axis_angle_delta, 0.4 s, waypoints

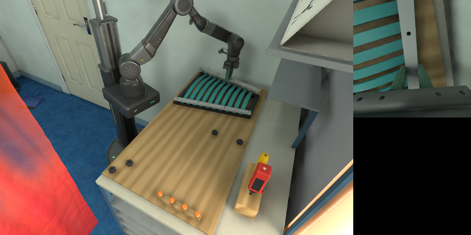R 423 487 75, 0 0 -100, -10 99 0, 25. Base. Camera 1010 -538 745, -53 52 -67, 69 72 1

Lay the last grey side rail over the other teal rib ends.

position: 0.0 0.0 -0.5; rotation: 0.96 0.03 0.26 0.3; gripper: 0.0
base: 0.0 0.0 -0.1
